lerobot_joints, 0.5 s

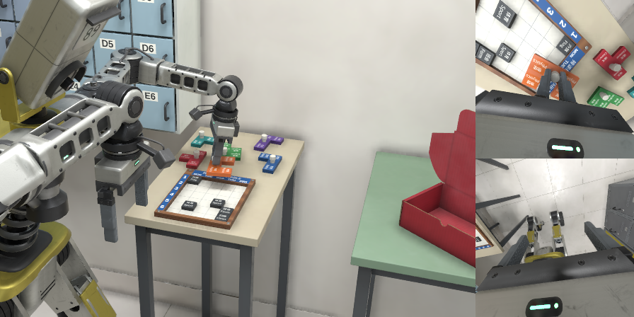R joints 130 48 -94 121 -53 98 -105, 303 -158 1110, 0 0 -100, 0 -100 0, 110. L joints 94 107 -101 106 91 -93 26, 238 518 883, -16 -8 -98, -44 90 0, 16. Torso joints 377. Base. Camera 747 -1018 1709, -25 86 -45, 96 29 2
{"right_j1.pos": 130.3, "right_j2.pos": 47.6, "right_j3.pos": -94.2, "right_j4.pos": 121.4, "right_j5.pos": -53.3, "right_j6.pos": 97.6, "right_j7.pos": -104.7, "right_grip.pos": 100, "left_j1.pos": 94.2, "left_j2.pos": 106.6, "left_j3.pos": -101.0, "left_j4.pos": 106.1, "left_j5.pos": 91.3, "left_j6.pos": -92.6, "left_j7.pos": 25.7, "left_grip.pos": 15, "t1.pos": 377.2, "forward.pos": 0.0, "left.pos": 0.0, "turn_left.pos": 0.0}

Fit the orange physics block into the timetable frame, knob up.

{"right_j1.pos": 130.3, "right_j2.pos": 47.6, "right_j3.pos": -94.2, "right_j4.pos": 121.4, "right_j5.pos": -53.3, "right_j6.pos": 97.5, "right_j7.pos": -104.8, "right_grip.pos": 100, "left_j1.pos": 93.0, "left_j2.pos": 109.4, "left_j3.pos": -100.3, "left_j4.pos": 112.2, "left_j5.pos": 94.2, "left_j6.pos": -89.9, "left_j7.pos": 50.2, "left_grip.pos": 0, "t1.pos": 377.3, "forward.pos": 0.0, "left.pos": 0.0, "turn_left.pos": 0.0}
